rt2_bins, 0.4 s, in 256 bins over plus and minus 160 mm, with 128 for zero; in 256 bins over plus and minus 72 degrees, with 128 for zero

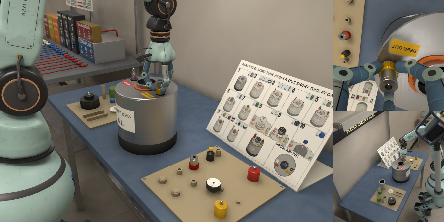R 357 -47 225, 0 0 -100, 28 96 0, 25, tips 0 -20 146, 18 10 146, -18 11 146. Base. Camera -136 -755 556, 53 73 -43, 81 -59 1

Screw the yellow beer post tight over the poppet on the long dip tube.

0 128 128 128 128 129 46 237 128 129 128 126 127 127 130 127 127 128 128 128
